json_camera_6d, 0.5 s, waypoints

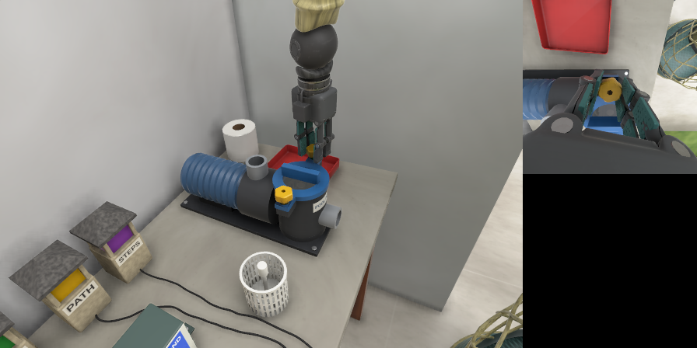R 122 -59 712, 11 78 62, 69 39 -61, 33. Base. Camera 596, -11 -78 -62
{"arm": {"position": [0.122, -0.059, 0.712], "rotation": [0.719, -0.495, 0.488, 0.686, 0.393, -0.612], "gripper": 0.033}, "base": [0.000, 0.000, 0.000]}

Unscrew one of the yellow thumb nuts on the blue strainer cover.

{"arm": {"position": [0.122, -0.059, 0.712], "rotation": [-0.288, -0.570, 0.770, 0.950, -0.270, 0.155], "gripper": 0.000}, "base": [0.000, 0.000, -0.001]}
